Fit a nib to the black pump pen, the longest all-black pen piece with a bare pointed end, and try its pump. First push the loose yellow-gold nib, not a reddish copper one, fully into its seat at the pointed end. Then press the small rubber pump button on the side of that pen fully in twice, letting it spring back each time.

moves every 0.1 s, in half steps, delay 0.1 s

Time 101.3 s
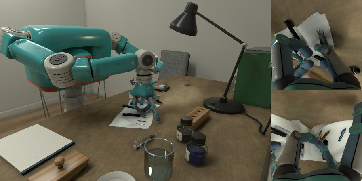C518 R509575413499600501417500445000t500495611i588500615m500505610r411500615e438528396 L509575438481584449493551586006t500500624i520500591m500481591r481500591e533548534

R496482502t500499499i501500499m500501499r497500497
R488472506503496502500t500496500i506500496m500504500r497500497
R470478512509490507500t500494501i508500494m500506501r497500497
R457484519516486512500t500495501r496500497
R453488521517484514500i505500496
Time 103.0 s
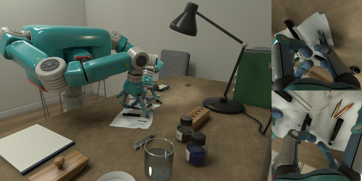C518 R495572419486598515426500433008t500490611i596500608m500511611r410500614e434531392 L509575438481584449493551586006t500500623i520500591m500481591r481500591e533548534

R499510502
R500510500r497500497
R500508500r497500497
R499506502r497500497
R497506500r498500498 Lt500508504
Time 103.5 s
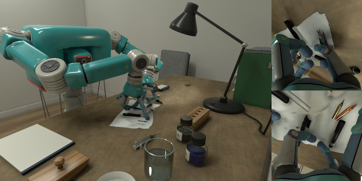C518 R495575419486598515426500433008t500490611i597500607m500511611r407500612e433532392 L509575438481584449493551586006t500500623i520500591m500481591r481500591e533548534

R498506496
R498504493i497500502
R496504492i497500503r498500498
R496502492i496500503r496500496
R495502491i496500504
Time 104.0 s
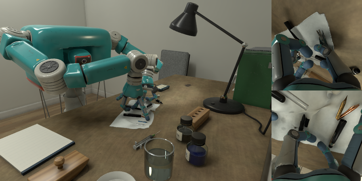C518 R495575418487598514426500432008t500490611i599500606m500511611r408500612e433533391 L509575438481584449493551586006t500500623i520500591m500481591r481500591e533548534

R494502488i495500504
R494502488i495500504
R494502488i495500505
R494504488
R494504488
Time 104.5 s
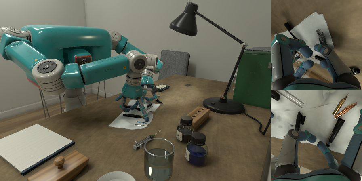C518 R495575416487598514427500432008t500490611i597500608m500511611r408500612e432533390 L509575438481584449493551586006t500500623i520500591m500481591r481500591e533548534

R496504489i495500504
R495504491
hold
Lt500509504
R497506495
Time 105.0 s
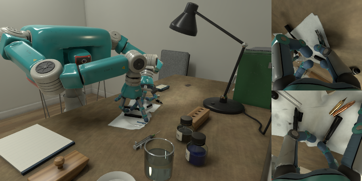C518 R494575414488598514427501432008t500490611i595500609m500511611r408500612e431532389 L509575438481584449493551586006t500500623i520500591m500481591r481500591e533548534

Ri497500502
Ri497500503
Ri498500502
Ri496500503
Ri498500502
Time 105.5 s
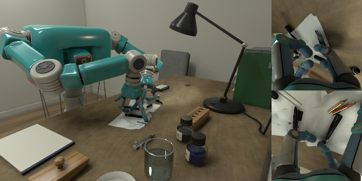C518 R494575414488598514427501432008t500490611i595500609m500511611r408500612e431532389 L509575438481584449493551586006t500500623i520500591m500481591r481500591e533548534

hold
hold
Ri499500501
hold
hold
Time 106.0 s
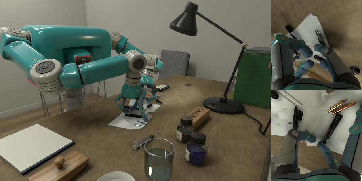C518 R494575414488598514427501432008t500490611i595500610m500511611r408500612e431533389 L509575438481584449493551586006t500500623i520500591m500481591r481500591e533548534

hold
Ri499500500
hold
hold
Ri501500499
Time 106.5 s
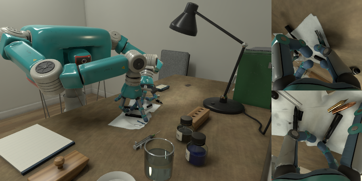C518 R494575414488598514427501432008t500490611i594500610m500511611r408500612e431533389 L509575438481584449493551586006t500500623i520500591m500481591r481500591e533548534

hold
Ri503500497
Ri503500496
Ri503500496
Ri504500495
Ri504500495
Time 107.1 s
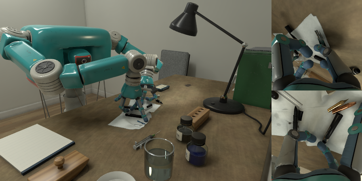C518 R494575414488598514427501432008t500490611i595500610m500511611r408500612e431533389 L509575438481584449493551586006t500500623i520500591m500481591r481500591e533548534

R497500498i504500494 L499500502
R498494499i504500494 L499494502
R500484500i505500493 L499484507
R502476501i506500492 L503474515
R504476501498496499500i503500497 L507470523t500502501
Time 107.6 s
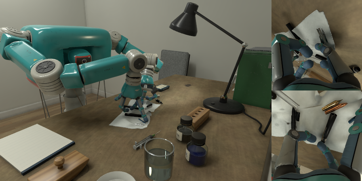C518 R494574414487598515426500433008t500490611i596500608m500511611r408500612e431532389 L509574438481584449493550586011t500505626i520500591m500481591r481500591e533547534

R508478499495492496500i501500499 L510470529t500494497
R517480495492486491500 L507480521t500492497e502498517
R522484495490482487500i499500500 Lt500493497
R522488495489482489500
R518490496490486490500i501500499
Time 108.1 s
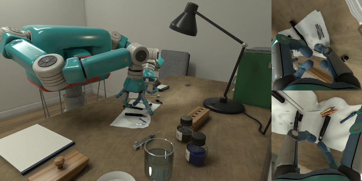C518 R498569413491599509433501426008t500490611i596500608m500511611r408500612e433528390 L511569443481584449493550586007t500501624i520500591m500481591r481500591e535545538

R514492498493490492500
R510492497495492493500
hold
hold
hold
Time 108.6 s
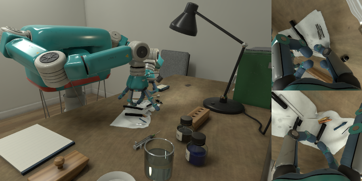C518 R502567412497600502440500420008t500490611i595500609m500511611r408500612e435526390 L511569443481584449493550586006t500500624i520500591m500481591r481500591e535545538

hold
Ri501500499r498500498
Rt500504502i493500505m500499502r504500503
Rt500515504i471500518m500502511r526500515
Rt500527502i452500522m500504517r550500519
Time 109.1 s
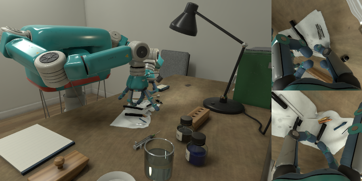C518 R502567412497600502440500420006t500491613i592500613m500511613r411500615e435526390 L511569443481584449493550586006t500500624i520500591m500481591r481500591e535545538

Rt500530496i439500516m500506515r561500515
Rm500504509
Rt500515491i468500501m500499502r525500501
Rt500507495m500496500r513500499
Rt500502498i490500497m500491496r509500497
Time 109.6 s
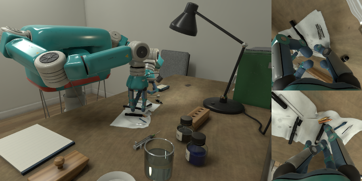C518 R502567412497600502440500420000t500519614i528500632m500524631r473500632e434526390 L511569443481584449493550586006t500500624i520500591m500481591r481500591e535545538

Rt500494504i488500489m500491487r510500489
Rt500486508i489500473m500493472r506500472
Rt500485508i499500466m500496464r501500464
Rt500482509i505500470m500497470r496500472
Rt500490505i508500483m500498478r493500483
